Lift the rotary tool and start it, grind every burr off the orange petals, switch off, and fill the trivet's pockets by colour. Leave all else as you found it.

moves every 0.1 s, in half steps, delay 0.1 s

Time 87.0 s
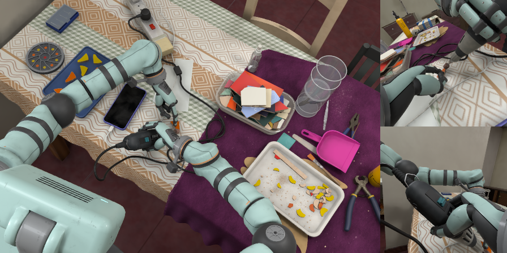C564 R491767365426567503473466590027t512514605i518557607m502552606e563720285 L502786394477592469409491540000t528434580i524408602m505466554e436745374

R507470486
R514472483
R514478486
R512484490 Li493515503
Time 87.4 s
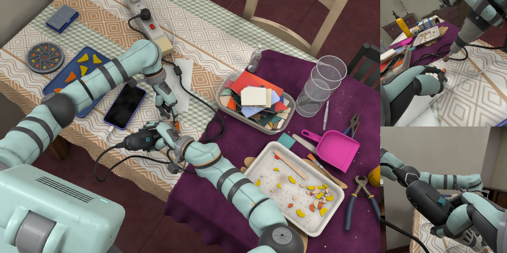C564 R492762363426567503473466590027t512514605i518557607m502552606e566716283 L502786394477592469409491540000t528434580i524408602m505466554e436745374

R506490495
R502494499
hold
Li493515504
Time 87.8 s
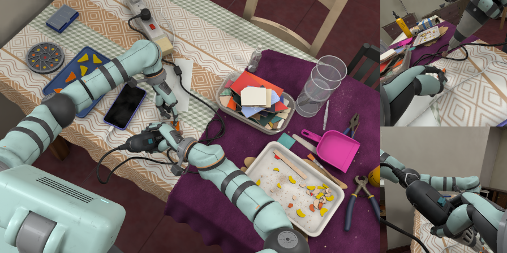C564 R494760361426567503473466590027t512514605i518557607m502552606e567714281 L503786394477592469409490540000t528434580i524408602m505466554e436745374

hold
hold
hold
hold
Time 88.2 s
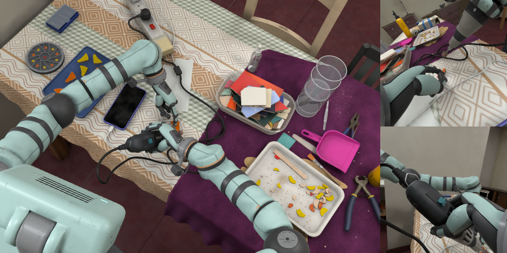C564 R494760361426567503473466590027t512514605i518557607m502552606e567714281 L502786394477592469409490540000t528434580i524408602m505466554e436745374

hold
hold
hold
hold
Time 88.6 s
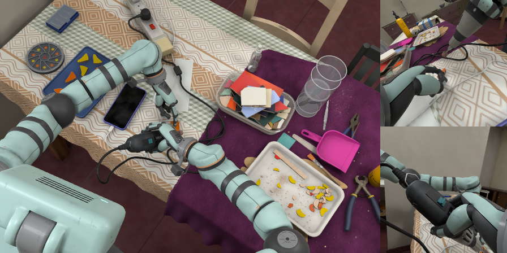C564 R494760361425567503473466590027t512514605i518557607m502552606e567714281 L502786394477592469409490540000t528434580i524408602m505466554e436745374

hold
hold
hold
hold
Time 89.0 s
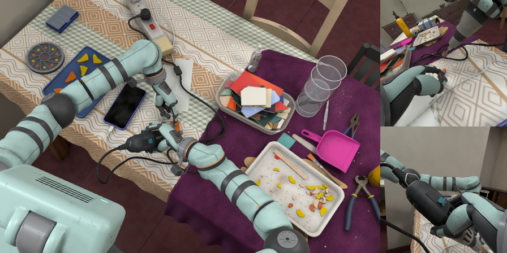C564 R494760361425567503473466590027t512514605i518557607m502552606e567714281 L502786394477592469409490540000t528434580i524408602m505466554e436745374

hold
hold
hold
hold
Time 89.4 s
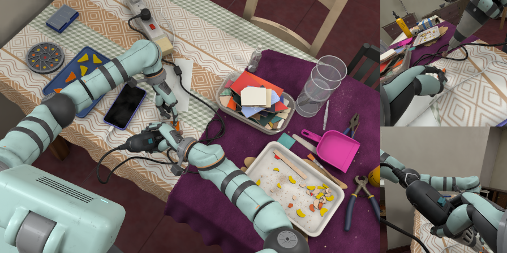C564 R494760361425567503473466590027t512514605i518557607m502552606e567714281 L502786394477592469409490540000t528434580i524408602m505466554e436745374

hold
Li493514504
hold
hold
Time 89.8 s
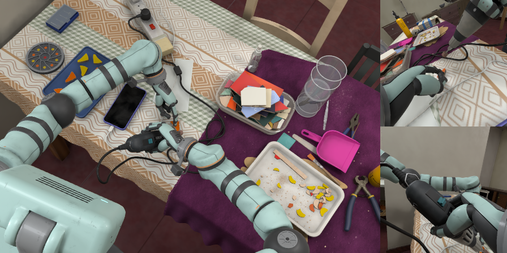C564 R494760361426567503473466590027t512514605i518557607m502552606e567714281 L502786394477592469409490540000t528434580i524408602m505466554e436745374

hold
R503496497 L493516498
R513492491499500498500 L493508498
R527486480497498497500e514490483 L495496497i493514503
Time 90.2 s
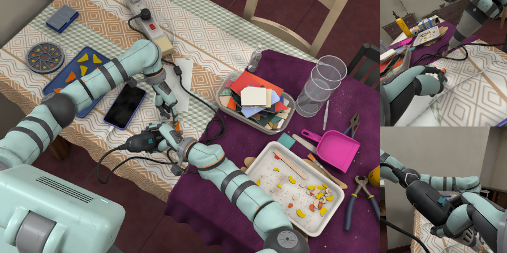C564 R494760361426567503473466590027t512514605i518557607m502552606e568714281 L502786394477592469409490540000t528434580i524408602m505466554e436745374

R549478461495494497500e527478464 L496484498508494509500i494513503
R565474447493492498500e532462452 L500476497509484508500i496512502
R575468439493490498500 L506476495510468505500
R576466435492490496500 L513482494511454504500i504491498
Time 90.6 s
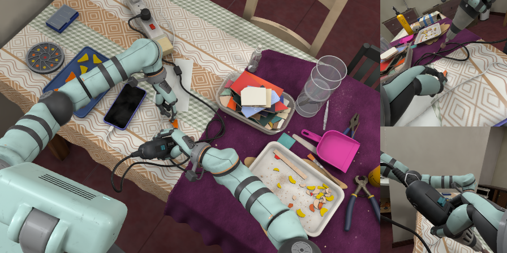C564 R504757354427568498470470590027t512514605i518557607m502552606e573709273 L502784395475592471407486534000t528434580i518420605m505466554e433745375

R576468435492490496500 L515492493514448504500i506487497e475520492
R573470441493490498500 L516494494515446503500i506488497
R556478455493492498500 L517494496514446501500i503494498
R536486472 L517494496514446501500i501497499
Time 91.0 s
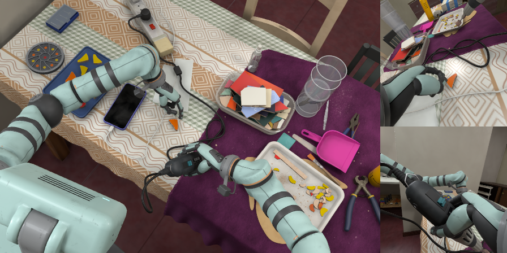C564 R520751340428569490463475589027t512514605i518557607m502552606e579700260 L506781394483595473402482496000t528434580i523411603m505466554e426748374

R517490486497498500500 L517496496513446502500
L517494496513446502500
L518494493514446501500
L518494493514446501500e521510490
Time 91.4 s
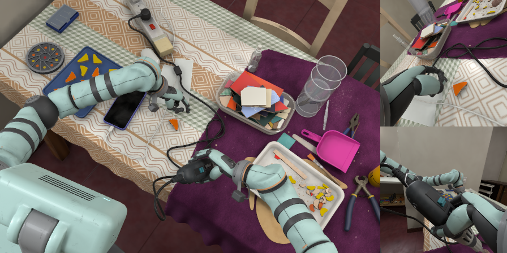C564 R525750336429569487462477589027t512514605i518557607m502552606e579697256 L511781393493597478415483451000t528434580i524408602m505466554e424750373

L519494494514446501500e531512487
L519494494515446503500
L518494493515446503500
L518494493513446502500
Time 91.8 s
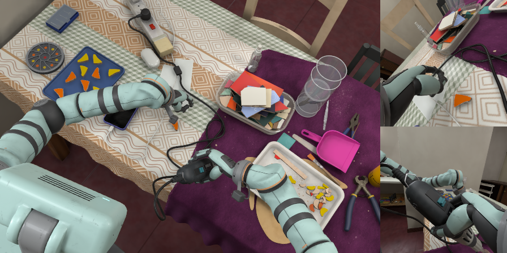C564 R525750336429569487461477589027t512514605i518557607m502552606e579697257 L515780393498599486438488422000t528434580i524408602m505466554e429752371

L519492494513446502500
L518494493514448501500
L513494494513458502500
L509496495510470502500
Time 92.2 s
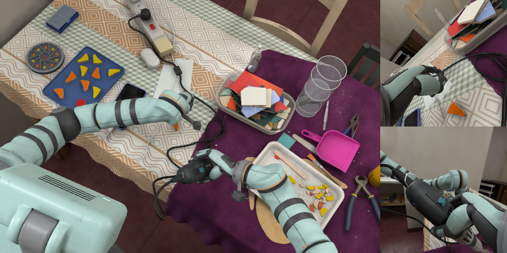C564 R525750336429569487461477589027t512514605i518557607m502552606e579697257 L520779392501600496474496403000t528434580i524408602m505466554e440753367

L505496496506484500500
hold
hold
hold
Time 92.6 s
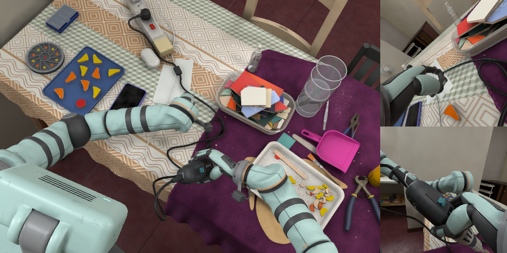C564 R525750336429569487461477589027t512514605i518557607m502552606e579697257 L521779392500600501488501401000t528434580i524408602m505466554e446754363

hold
hold
R497494497
hold
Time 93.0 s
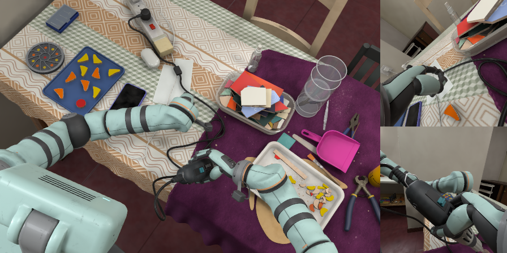C564 R525750336429569487462477589027t512514605i518557607m502552606e579698257 L521779392500600501488500401000t528434580i524408602m505466554e445754363

hold
hold
hold
hold
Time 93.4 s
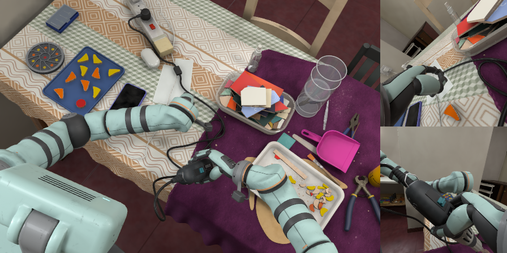C564 R525750336429569487462477589027t512514605i518557607m502552606e579697256 L521779392500600500488500401000t528434580i524408602m505466554e445754363

L496498498500498500500
hold
L499496498
hold
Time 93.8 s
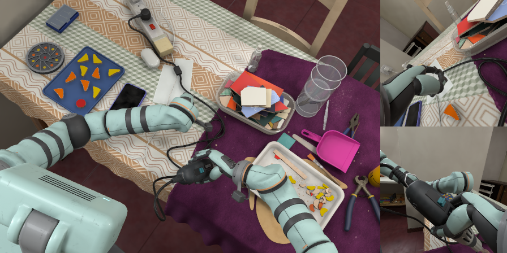C564 R525750336429569487461477589027t512514605i518557607m502552606e579697256 L521779392500600500489500401000t528434580i524408602m505466554e446754363

hold
hold
hold
hold
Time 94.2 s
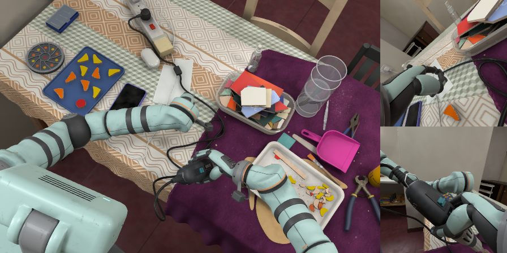C564 R525750336429569487461477589027t512514605i518557607m502552606e579697256 L521779392500600500489500401000t528434580i524408602m505466554e446754363

hold
hold
hold
hold
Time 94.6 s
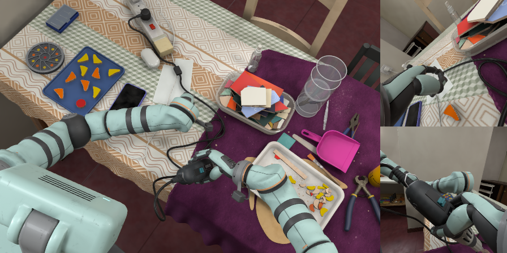C564 R525750336429569487462477589027t512514605i518557607m502552606e579697256 L521779392500600500489500401000t528434580i524408602m505466554e446754363

hold
hold
hold
hold
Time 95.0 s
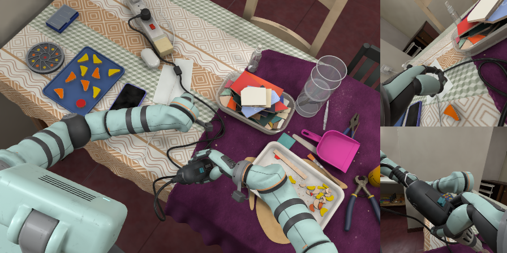C564 R525750336429569487462477589027t512514605i518557607m502552606e579697256 L521779392500600500489500401000t528434580i524408602m505466554e446754363

hold
hold
Lt500501501
Lt499510511i497500501m500500501
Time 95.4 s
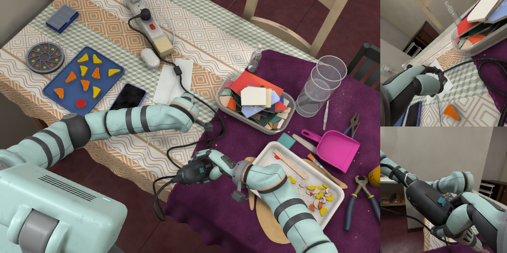C564 R525750336429569487461477589027t512514605i518557607m502552606e579697256 L521779392500600500489500401000t528434580i524408602m505466554e446754363

Lt496531522i494501501m500499504
Lt491560525i492503502m500498506
Lt489559515i493503501m501499505
Lt488548502i494502501m500499504
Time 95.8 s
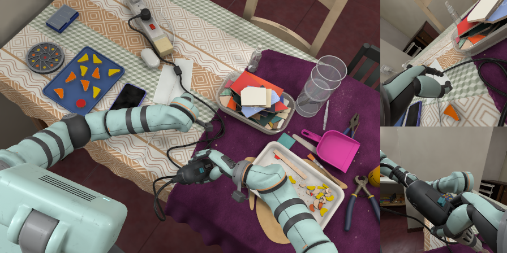C564 R525750336429569487462477589027t512514605i518557607m502552606e579697256 L521779392500600500489500401012t525462602i518409603m505465557e446754363

Lt492526495m500499503
hold
hold
L492498496500510500500t500493501i500504501
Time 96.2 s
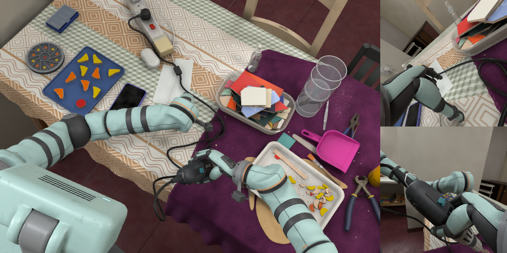C564 R525750336429569487461477589027t512514605i518557607m502552606e579697256 L521779392500600500489500401058t513508604i513412604m505464562e446754363

L488498495500520500500t500486501i500509501
L481500493499536498500t500483501i500512500
L474504491499548498500t500487500i500508499
L473504489500554500500t500487500
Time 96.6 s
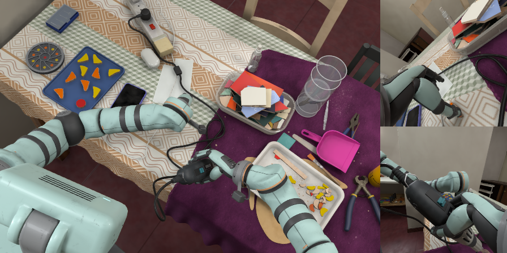C564 R525750336428569487462477589027t512514605i518557607m502552606e579697256 L519780391500600500474500404042t513497604i513422607m505464562e440754366

L473502489500554500500t500488500i500506499
L478500493498542501500i500511500
L485500494498526501500t500498500i500513500e470488515
L492498496499512498500t500498500i500505500
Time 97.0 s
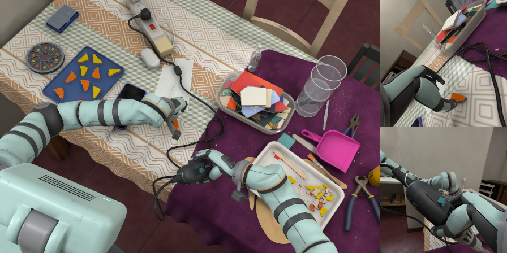C564 R525750336429569487462477589027t512514605i518557607m502552606e579697256 L514781389499600500438500421021t513483604i513434605m505464562e425752372

Lt500501500i500502500
Lt501492499i501508499m500500499
L499496498500500500500t500499500i500502500m500500501
Lt500493499i500507499m500499500
